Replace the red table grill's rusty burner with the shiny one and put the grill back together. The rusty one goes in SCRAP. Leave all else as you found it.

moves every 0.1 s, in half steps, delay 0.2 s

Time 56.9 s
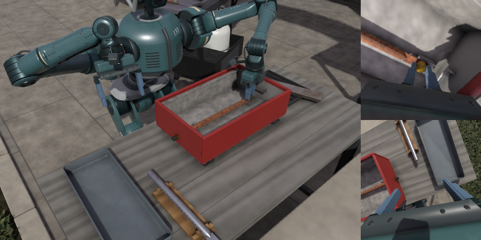C539 R456638443515595473412500453110e380616454 L569681509500600499542501591024e590610580

L499498502502388499500
L499498502502388501500
L499498502502398501500e493482496
L500498500502438501500
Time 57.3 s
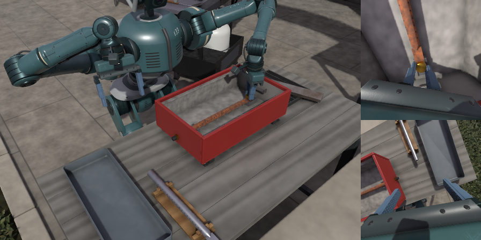C539 R456638443515595473412500453110e380617454 L569681510500600499461501592024e589607580

L500498500502478501500
hold
hold
L500498500500512500512
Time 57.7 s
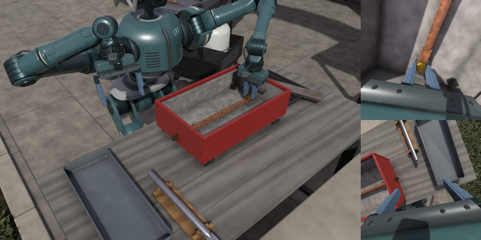C539 R456638443515595473412500453110e380616454 L568681510500600500430500571024e588605579

L500498500500532500500
L500498500499564502500
L500502500499592502500
L500502500500606500500e504512499
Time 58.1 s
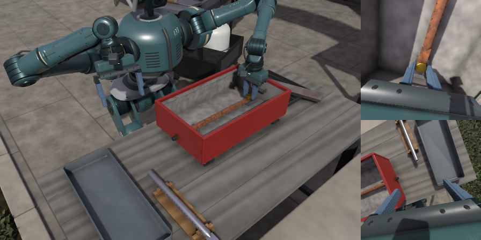C539 R456638443515595473412500453110e379616454 L568681510500600500438501579034e588605579

L500500500500610500500
L500500500500610500500
L500500500500610500500
L500500500500610500500e504510501
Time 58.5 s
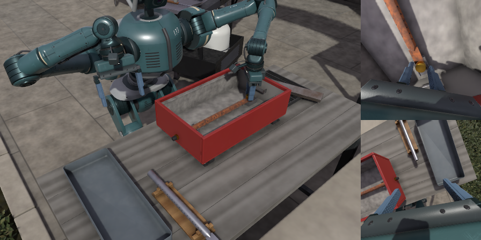C539 R455638443515595473412500453110e379616454 L568681510500600500518500598036e590610580

L500500500500610500500
L500500500499608502500
L500502500499610502500e503510503
L500500500500610500500
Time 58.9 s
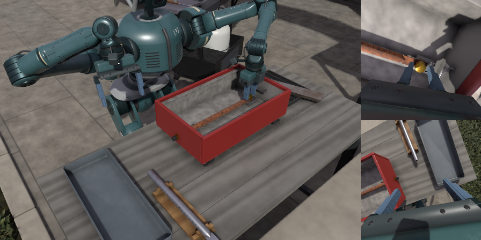C539 R455638443515595473412500453110e379616454 L568681510500600500584500554036e591613580

L500500500500610500500
L499500502499608502500e503510503
L500500500499608502500
L500500500498610499500
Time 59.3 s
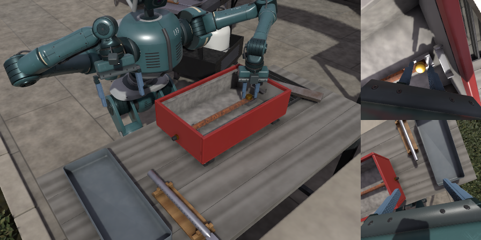C539 R455638443515595473412500453110e380617454 L569681510500600500597500475036e592615580

L500500500500610500500e502506501
L500500500499608502500
L500500500499610502500
L500502500500610500500e502510499
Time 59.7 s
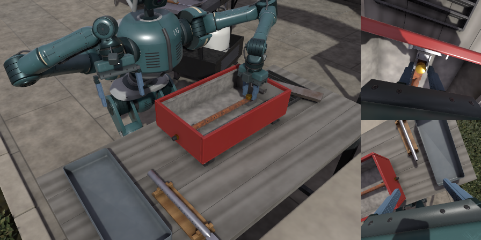C539 R456638443515595473412500453110e380617454 L569681510500600500557500418036e592616580

L500500500500608500500
L500498500499608502500e501504502
L500500500499610502500
L500500500500608500500
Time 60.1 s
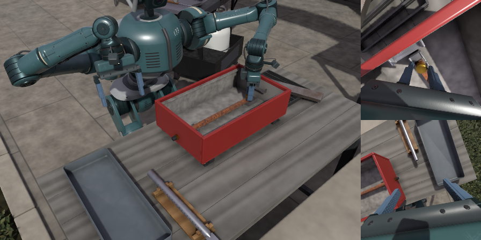C539 R456638443515595473412500453110e380617454 L569681510500600500469500405036e593618581

L500502500500610500500e502506501
L500500500499610502500
L500500500499602502500
L500500500500562500500
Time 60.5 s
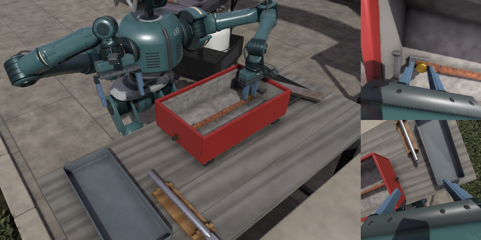C539 R456638443515595473412500453110e380617454 L569681510500600500414500449036e593620580

hold
L498500499500504500500
hold
L500500500
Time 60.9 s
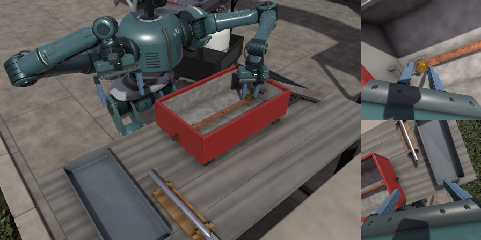C539 R456638443515595473412500453110e380617454 L569681510500600500400500495036e593621580

L500500500500498500464
L500500500500486500500
L500500500500468500500
L502500501501436498500e498490499
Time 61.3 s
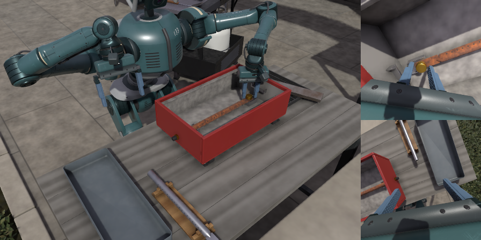C539 R456638443515595473412500453110e380617454 L568681510500600500400500494028e593621580

L502500501501408498500
L502500501501394498500
L502500501501390498500e498488501
L504500501501390498500
